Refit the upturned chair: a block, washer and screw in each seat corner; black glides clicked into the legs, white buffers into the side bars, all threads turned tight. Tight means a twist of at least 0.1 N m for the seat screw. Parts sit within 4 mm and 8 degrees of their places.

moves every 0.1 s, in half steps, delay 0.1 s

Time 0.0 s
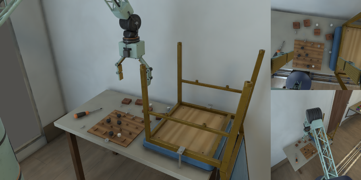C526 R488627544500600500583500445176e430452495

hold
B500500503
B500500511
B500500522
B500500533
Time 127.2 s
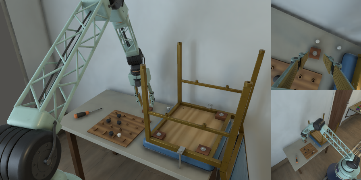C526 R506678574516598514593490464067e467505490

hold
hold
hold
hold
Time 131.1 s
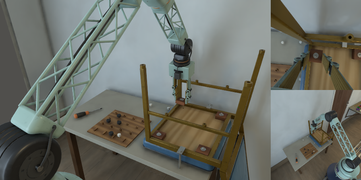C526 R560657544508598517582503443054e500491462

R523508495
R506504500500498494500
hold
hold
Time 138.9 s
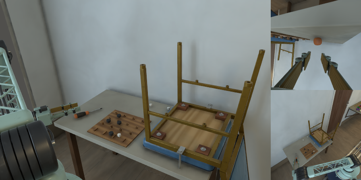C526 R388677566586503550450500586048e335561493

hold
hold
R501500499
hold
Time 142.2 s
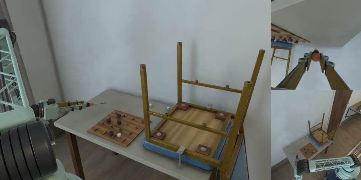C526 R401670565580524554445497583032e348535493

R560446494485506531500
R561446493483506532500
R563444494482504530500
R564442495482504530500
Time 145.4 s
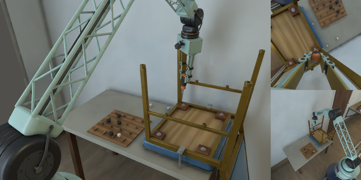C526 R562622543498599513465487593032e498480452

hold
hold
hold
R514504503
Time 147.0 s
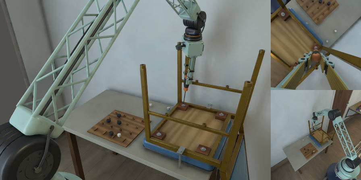C526 R566625543498599512498488599032e501483454

R497510497495578510500
R497508497497578508500
R497510497497578508500
R497510497495578510500
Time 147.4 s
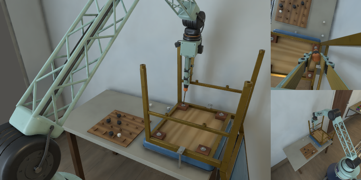C526 R565626543499599511554492584032e501483454

R497510497497580511500
R496510498498580510500
R494508500497580508500
R496508501495582510500
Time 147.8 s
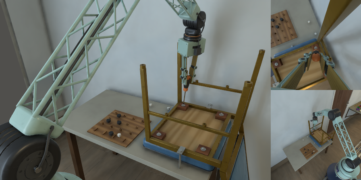C526 R565626542497599510592499539032e501484454

R496508501495582510500
R496508501498582510500
R496508501498582510500
R496508501497582508500
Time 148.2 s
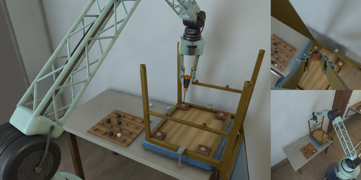C526 R563626542496600508597506478032e501485455

R497508503495582510500
R497508503497582508500
R497508503497582508500
R498508504495582510500
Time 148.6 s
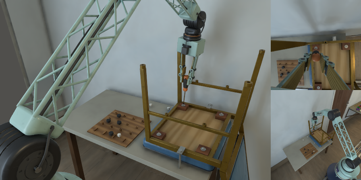C526 R563626542494599509565511425032e502485455

R498508504495582510500
R498508504497582508500
R498508504497582508500
R501508504495582510500
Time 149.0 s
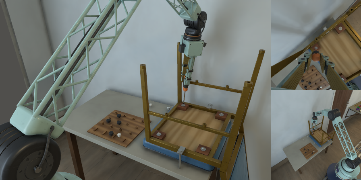C526 R562625543493599511508511401032e502485455

R501508504498582510500
R500508503497582508500
R501508504497582508500
R503508506495582510500
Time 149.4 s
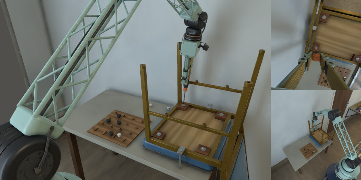C526 R563625544493599513448507415032e502485454

R504508504497582508500
R503508503497580508500
R503508500498572507500
R503508500498542504500
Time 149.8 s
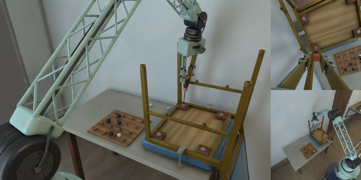C526 R563625545494599513408500460032e502484454

R501508501499514501500
hold
hold
R499502499
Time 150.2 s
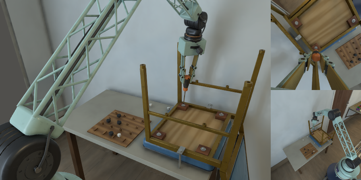C526 R564625545494599514402497478032e502485454

R499494499501498499500
R499492499501486499500
R500490500500472497500
R499496501500458494500
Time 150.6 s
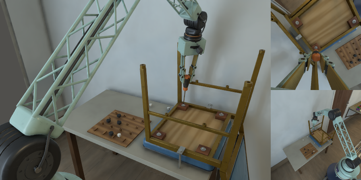C526 R563624545494599514403498474032e502483453

R497498500502446493500
R497500497503434492500
R497500497503426492500
R497500497503424492500
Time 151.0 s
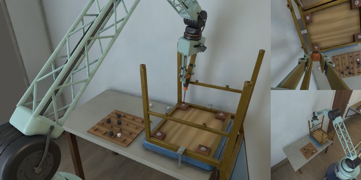C526 R563624545494599513422504438032e501484454

R497500497503422492500
R499502496503422492500
R499500496503422492500
R500500497502420490500
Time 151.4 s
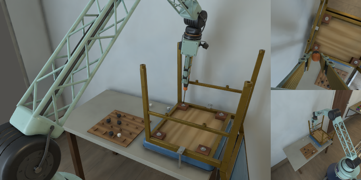C526 R562624544493599512470510405032e502484454

R500500497502418490500
R502500496502418490500
R502500496503418492500
R502500496505418490500
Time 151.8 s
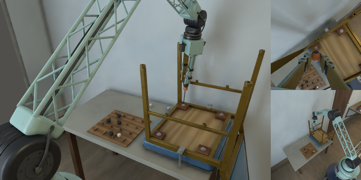C526 R563624543493599510532511406032e502484455

R503500497503416489500
R503500497503418489500
R503500497502420490500
R503500497503422492500
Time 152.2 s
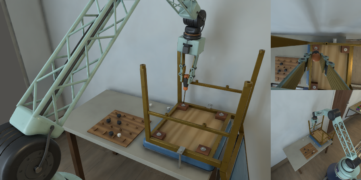C526 R563624542495599509583509444032e501484455

R504500499503422492500
R504500499503422492500
R503500500502420490500
R504498502503420489500
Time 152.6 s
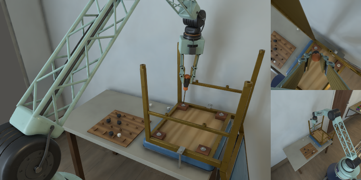C526 R564624542496600509600504501032e501484455

R504500502505422490500
R504500502505422490500
R503500503503420492500
R503498503503422492500
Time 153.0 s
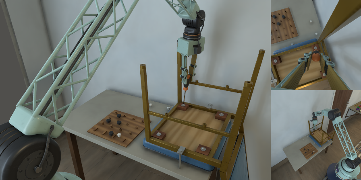C526 R565625542498600510581496558032e500483454

R503498503503422492500
R503498503505420490500
R501500504505422490500
R500500503505422490500
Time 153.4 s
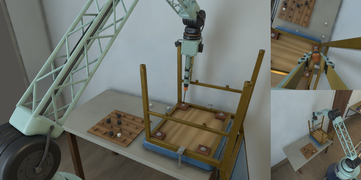C526 R565624543499599511532490594032e501483454

R500500503503422492500
R500502503503426492500
R500508503503450494500
R499512501
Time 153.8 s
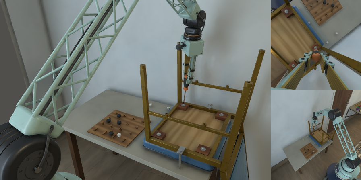C526 R565625544498599513474487596032e501483454

R499510499499518501500
R500506497498546504500
R500508497497564508500
R500508497497574508500
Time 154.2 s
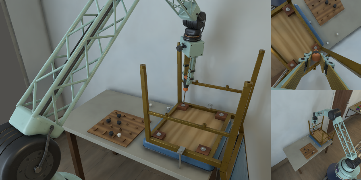C526 R565626544498599513482487597032e501483454

R499508499495580510500
R497508497497580508500
R497508497497578508500
R497508497497580508500
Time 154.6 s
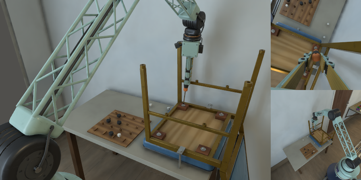C526 R565626543499599511539490592032e501484454

R499508499497580511500
R499508499497580511500
R497508497498580510500
R496506498497580508500
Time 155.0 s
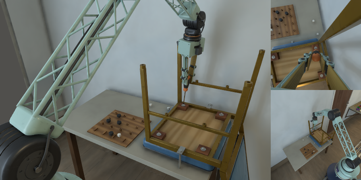C526 R565626542497600510584497554032e501484455

R494506500497582508500
R496506501495584510500
R497506500497584511500
R499506501497582511500
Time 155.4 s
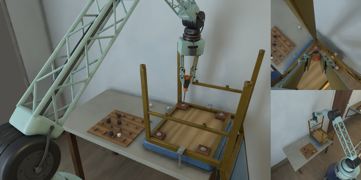C526 R564626542497600509600504496032e501484455

R496506501498582510500
R494506503497584508500
R496506504497584508500
R497506503497584508500
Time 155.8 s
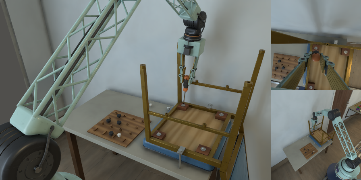C526 R563626542494599509578510439032e502485455

R498506504498584510500
R498506504498582510500
R500506506495582510500
R498506504497584508500
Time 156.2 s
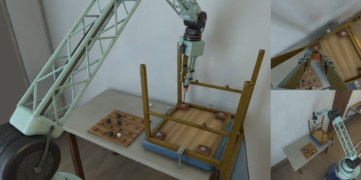C526 R562626543493599510534512407032e502485455

R500506503497584508500
R501506504498584510500
R503506506497584511500
R501506504497582508500
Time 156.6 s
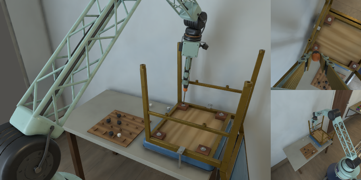C526 R563626544493599512465509407032e502485454

R501506504497582508500
R503506503497582508500
R504506504497582511500
R503506503497576508500
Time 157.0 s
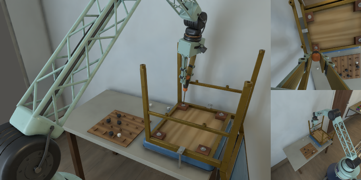C526 R563626545494599513417502445032e502484454

R501506501498550504500
hold
R500506500500504500500
hold
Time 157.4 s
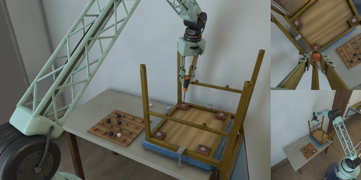C526 R563626545495599514402498478032e502484454

hold
R500500500
R500494500500500500500
R500492500501488499500
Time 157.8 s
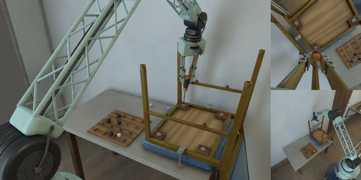C526 R563626545494599514402498479032e502484454

R500492500502474496500
R499496499502460496500
R496498498500448494500
R497500497502434493500
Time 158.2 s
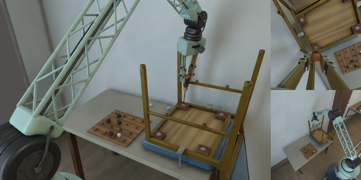C526 R563624545494599514410501456032e502483454

R497500497503426492500
R499500499503422492500
R497500497503422492500
R499500496503422492500
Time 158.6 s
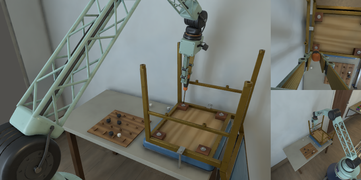C526 R563624544493599512448507415032e502484454

R499500496503422492500
R500500497502420490500
R500502497503418489500
R500498497505418490500
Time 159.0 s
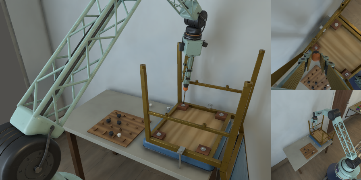C526 R562624543493599510507511401032e502485455

R502498496505418490500
R503500494502416490500
R502502496502416490500
R503500497502418490500
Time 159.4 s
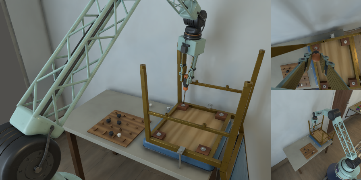C526 R563624542494599509566511426032e502484455

R504500499505420490500
R504500499505422490500
R504500499503422492500
R503498500502422490500
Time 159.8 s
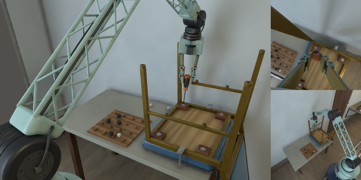C526 R564625542496600509597506477032e501484455

R503500500502422490500
R503500500505420490500
R504500502505420490500
R504498502505422490500
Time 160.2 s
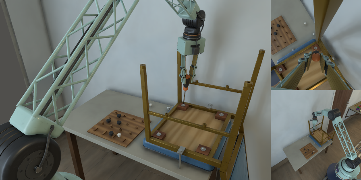C526 R564625542497600509593499538032e501484455

R503500503503422492500
R503500503503422492500
R503500503503422492500
R503498503503422489500
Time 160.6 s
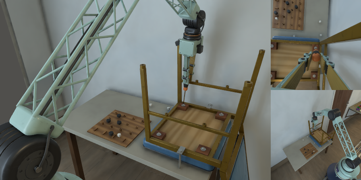C526 R565625543498599510561493579032e501483454

R501498504505420490500
R500498503505420490500
R500500503503422492500
R498502504503426492500
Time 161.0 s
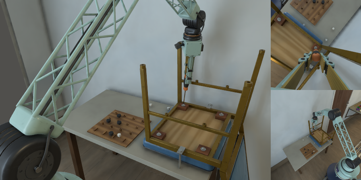C526 R565624544499599512496488599032e501483454

R500508503503448494500
R500512500
R500510500500514503500
R499506499498544504500
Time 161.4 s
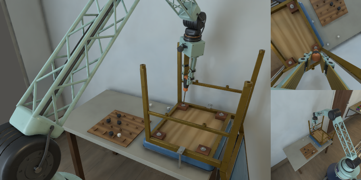C526 R565626544498599514468487594032e501483454

R500506497497564506500
R499506496497574508500
R500508497497578511500
R500508497498578510500
